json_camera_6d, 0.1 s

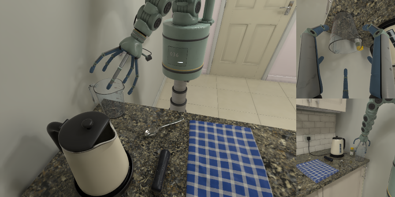R -154 -80 661, -55 78 29, -43 3 -90, 169, tips 0 -91 191, 87 -28 192, 53 74 192, -53 73 192, -87 -28 192. Camera 522, -5 -78 -63
{"arm": {"position": [-0.154, -0.080, 0.661], "rotation": [0.713, 0.625, -0.319, -0.429, 0.028, -0.903], "gripper": 0.169, "thumb": [0.000, -0.091, 0.191], "index": [0.087, -0.028, 0.192], "middle": [0.053, 0.074, 0.192], "ring": [-0.053, 0.073, 0.192], "little": [-0.087, -0.028, 0.192]}}

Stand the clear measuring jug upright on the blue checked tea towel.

{"arm": {"position": [-0.161, -0.053, 0.678], "rotation": [0.715, 0.623, -0.319, -0.428, 0.029, -0.903], "gripper": 0.160, "thumb": [0.000, -0.085, 0.192], "index": [0.080, -0.026, 0.193], "middle": [0.049, 0.068, 0.193], "ring": [-0.049, 0.067, 0.193], "little": [-0.080, -0.026, 0.193]}}
